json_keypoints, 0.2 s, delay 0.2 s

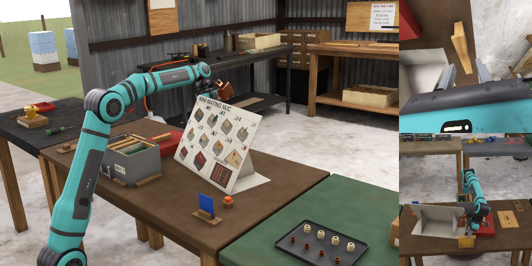R 883 -70 127, -3 -42 -91, 100 -6 0, 46. Base. Camera -439 -1208 673, 68 65 -34, 67 -74 -6
{"arm": {"points": [886.2, -19.6, 235.4, 850.0, -68.2, 126.7, 915.9, -72.1, 126.6]}, "base": [0.0, 0.0, 0.000]}

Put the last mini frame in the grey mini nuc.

{"arm": {"points": [884.7, -32.4, 207.4, 848.6, -80.9, 98.6, 914.5, -84.9, 98.5]}, "base": [0.1, -0.1, 0.000]}
